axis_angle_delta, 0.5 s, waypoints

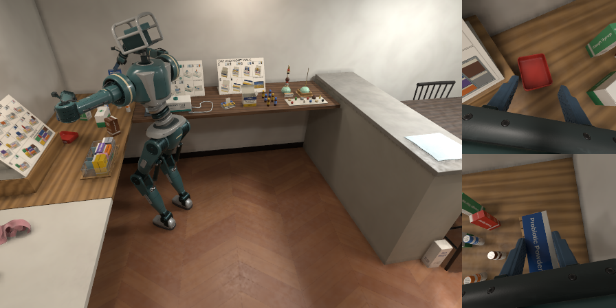R 659 -310 1050, 45 45 -77, 71 -71 1, 42. L 411 349 993, 63 -9 -77, -14 -99 0, 66. Base. Camera -1147 1224 1776, 36 -73 -58, -89 -45 1

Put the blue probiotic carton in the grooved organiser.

right position: -3.3 8.2 0.4; rotation: 0.02 0.03 1.00 6.2; gripper: 3.2
left position: 0.0 0.0 0.0
base: 0.0 0.0 0.0
